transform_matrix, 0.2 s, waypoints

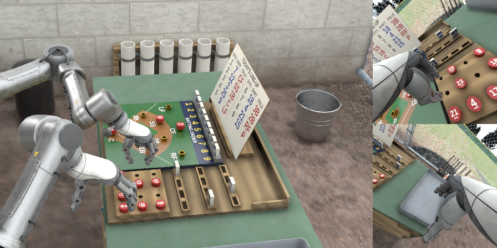R 494 -302 1190, 0 0 -100, 100 0 0, 104, tips 9 -10 133, 25 112 135, 7 113 135, -11 113 131. L 628 143 941, -1 -1 -100, -100 0 1, 35, tips 14 -25 134, 26 -76 136, 7 -76 135, -11 -43 71. Base. Camera 474 -1216 2039, 18 80 -57, 98 -18 5
right matrix: 0.000 1.000 -0.002 0.494 1.000 0.000 -0.001 -0.302 -0.001 -0.002 -1.000 1.190; gripper: 0.104; thumb: 0.009 -0.010 0.133; index: 0.025 0.112 0.135; middle: 0.007 0.113 0.135; ring: -0.011 0.113 0.131
left matrix: -0.004 -1.000 -0.007 0.628 -1.000 0.004 -0.009 0.143 0.009 0.007 -1.000 0.941; gripper: 0.035; thumb: 0.014 -0.025 0.134; index: 0.026 -0.076 0.136; middle: 0.007 -0.076 0.135; ring: -0.011 -0.043 0.071
base: 0.000 0.000 0.000

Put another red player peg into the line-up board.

right matrix: 0.000 1.000 -0.002 0.494 1.000 0.000 0.000 -0.302 0.000 -0.002 -1.000 1.190
left matrix: -0.005 -1.000 -0.002 0.644 -1.000 0.005 -0.012 0.088 0.012 0.002 -1.000 0.940; thumb: 0.015 -0.025 0.135; index: 0.026 -0.077 0.135
